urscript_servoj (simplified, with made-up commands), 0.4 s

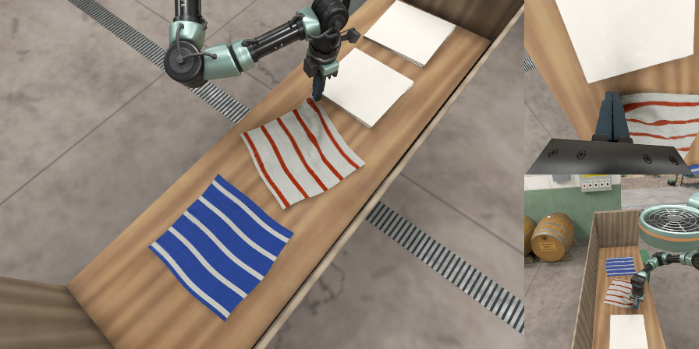R joints 5 60 -92 122 62 -104 172, 228 291 1017, 1 1 -100, 85 52 1, 1. Torso joints 733. Camera 774 235 1681, -41 -9 -91, -11 99 -5
servoj([0.0848, 1.0430, -1.6018, 2.1242, 1.0847, -1.8098, 3.0044])
rq_move(253)
set_torso([0.733])

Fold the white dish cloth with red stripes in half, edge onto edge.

servoj([0.0768, 0.9651, -1.5766, 2.1487, 1.0283, -1.8809, 3.0029])
rq_move(254)
set_torso([0.734])
